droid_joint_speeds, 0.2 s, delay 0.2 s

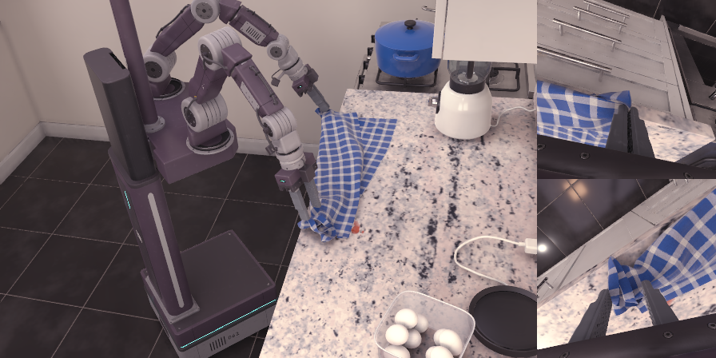R joints 81 24 103 9 39 -22, 148 -612 71, 13 -23 -96, 91 41 2, 44. L joints -40 40 92 0 16 1, 485 -174 35, 41 -34 -84, 65 76 0, 2. Torso joints 642. Camera -449 -1647 1139, 33 71 -62, 87 -49 -10

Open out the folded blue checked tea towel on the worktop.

[-0.18, 0.42, -0.49, -0.04, 0.11, -0.18, 0.60, 0.00, -0.02, 0.05, 0.02, 0.01, -0.03, 0.96, 0.000]
